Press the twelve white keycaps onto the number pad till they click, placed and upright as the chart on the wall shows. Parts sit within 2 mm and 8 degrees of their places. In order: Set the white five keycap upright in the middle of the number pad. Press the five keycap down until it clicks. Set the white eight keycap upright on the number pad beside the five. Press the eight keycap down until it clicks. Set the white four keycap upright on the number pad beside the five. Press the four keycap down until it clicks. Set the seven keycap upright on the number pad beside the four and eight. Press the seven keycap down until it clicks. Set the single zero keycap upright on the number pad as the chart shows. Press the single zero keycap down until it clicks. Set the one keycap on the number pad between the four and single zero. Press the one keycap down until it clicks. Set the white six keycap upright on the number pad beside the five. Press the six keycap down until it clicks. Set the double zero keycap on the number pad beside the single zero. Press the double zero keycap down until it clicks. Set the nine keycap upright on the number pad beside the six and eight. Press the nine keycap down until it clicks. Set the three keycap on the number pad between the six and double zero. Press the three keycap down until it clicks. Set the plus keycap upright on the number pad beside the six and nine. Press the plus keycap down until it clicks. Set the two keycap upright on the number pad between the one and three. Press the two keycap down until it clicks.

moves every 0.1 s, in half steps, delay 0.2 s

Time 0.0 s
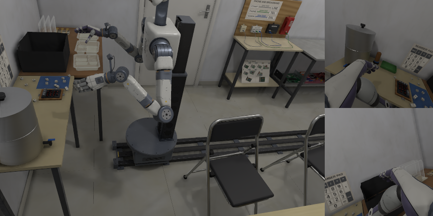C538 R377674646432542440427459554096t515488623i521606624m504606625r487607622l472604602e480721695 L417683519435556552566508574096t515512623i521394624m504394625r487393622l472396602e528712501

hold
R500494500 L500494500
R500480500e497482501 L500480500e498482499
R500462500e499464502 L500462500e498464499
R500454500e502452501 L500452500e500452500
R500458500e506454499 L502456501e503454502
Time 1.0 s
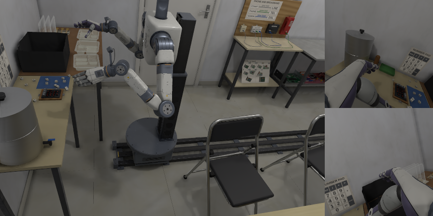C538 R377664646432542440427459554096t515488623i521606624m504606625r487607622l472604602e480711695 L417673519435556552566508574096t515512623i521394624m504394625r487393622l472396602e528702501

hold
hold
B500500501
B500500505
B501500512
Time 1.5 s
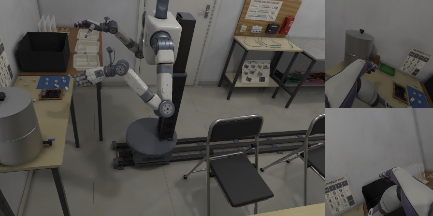C538 R377664646432542440427459554096t515488623i521606624m504606625r487607622l472604602e480711695 L417673519435556552566508574096t515512623i521394624m504394625r487393622l472396602e528702501

B501500520
B502500528
B502500535
B503500542
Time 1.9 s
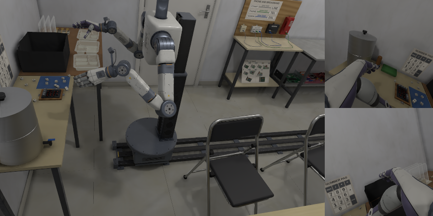C538 R376664642434542438425459552096t515488623i521606624m504606625r487607622l472604602e477711693 L420673516434556550564508577096t515512623i521394624m504394625r487393622l472396602e531702501

B503500548
B504499554
B504499560
B505499565
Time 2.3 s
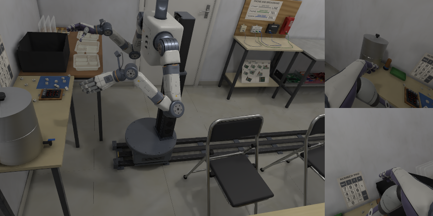C538 R372664623442542431420459543096t515488623i521606624m504606625r487607622l472604602e466711687 L431673504428556541554508584096t515512623i521394624m504394625r487393622l472396602e543702502

B505499570
B505499574
B505498577
B506497580
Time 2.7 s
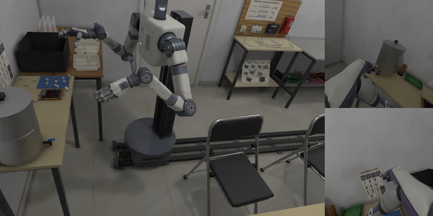C538 R370664594456542421413459527096t515488623i521606624m504606625r487607622l472604602e451711674 L450673488422556527537508592096t515512623i521394624m504394625r487393622l472396602e561702508

B507497583
B506497584
B505496585
B505496586
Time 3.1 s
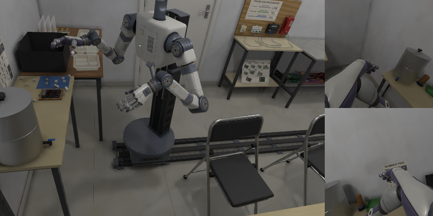C538 R375664559476542413409459505096t515488623i521606624m504606625r487607622l472604602e435711655 L478673474418556508515508599096t515512623i521394624m504394625r487393622l472396602e581702520

B506496586
B505495585
B504494582
B504495579
